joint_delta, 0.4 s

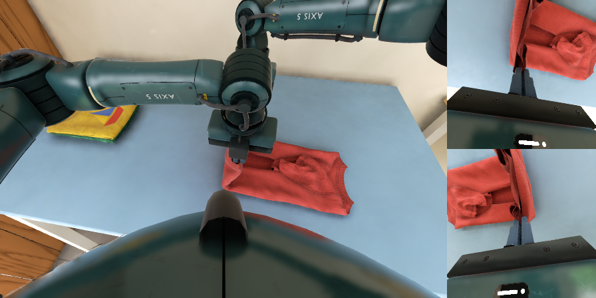R joints 102 13 -113 71 -65 80 63, 513 -55 922, -14 2 -99, 21 98 -1, 4. L joints 82 11 -85 110 -106 96 -95, 367 -34 923, 16 -3 -99, -20 -98 -1, 4. Torso joints 365. Base. Head 0 52. Camera 104 1 1286, 62 0 -79, 0 -100 0

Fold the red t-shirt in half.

R499499500498500500499497 L500500500499500500499497 B486436499 E501500
